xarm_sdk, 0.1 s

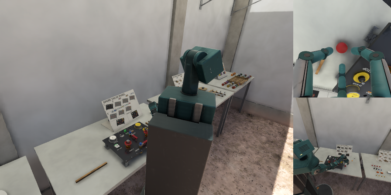R 570 266 75, -1 0 -100, -91 42 1, 51, tips 0 -34 152, 29 17 152, -29 17 153. Base. Camera -569 -42 899, 85 32 -42, 36 -93 4
arm.set_servo_cartesian([570.5, 265.8, 74.7, 179.6, -0.1, -114.7])
arm.set_gripper_position(296)
arm.move_thumb(0.0, -34.2, 152.5)
arm.move_index(29.4, 17.0, 152.1)
arm.move_middle(-29.3, 16.9, 152.7)
base.move(0.0, 0.0, 0.0)

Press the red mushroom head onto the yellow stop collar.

arm.set_servo_cartesian([571.6, 264.9, 64.4, 179.8, 0.2, -114.9])
arm.set_gripper_position(295)
arm.move_thumb(0.0, -33.9, 152.5)
arm.move_index(29.6, 16.9, 152.1)
arm.move_middle(-29.4, 17.0, 152.7)
base.move(-0.1, 0.0, 0.0)
